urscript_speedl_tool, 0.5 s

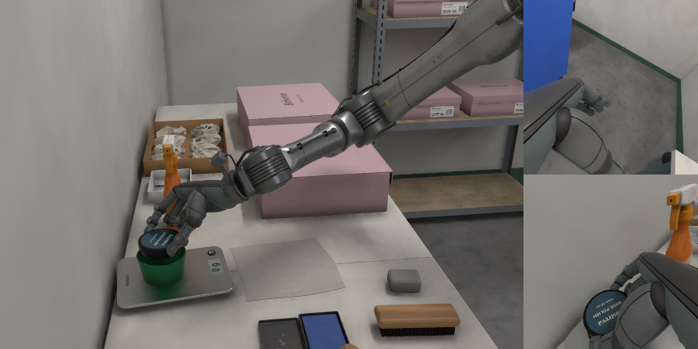R -202 548 943, -60 67 -43, -59 0 81, 54, tips 18 6 148, 18 103 149, 8 53 75, -12 51 67, -26 50 60. L 772 380 121, -62 63 -47, -71 -19 68, 114, tips 18 13 147, 25 -124 148, 5 -124 149, -15 -125 145, -33 -123 122. Camera 650, -1 41 91, 100 2 0

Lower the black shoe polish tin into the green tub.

speedl(in_tool([-0.025, 0.001, 0.023, 0.00, 0.00, 0.00]), a=5) # right
rq_move(168) # right
set_thumb([0.000, 0.000, 0.000]) # right
set_index([0.000, 0.000, 0.000]) # right
set_middle([0.000, 0.000, 0.000]) # right
set_ring([0.000, 0.000, 0.000]) # right
set_little([0.000, 0.000, 0.000]) # right
speedl(in_tool([0.000, 0.000, 0.000, 0.00, 0.00, 0.00]), a=5) # left
rq_move(0) # left
set_thumb([0.000, 0.000, 0.000]) # left
set_index([0.000, 0.000, 0.000]) # left
set_middle([0.000, 0.000, 0.000]) # left
set_ring([0.000, 0.000, 0.000]) # left
set_little([0.000, 0.000, 0.000]) # left
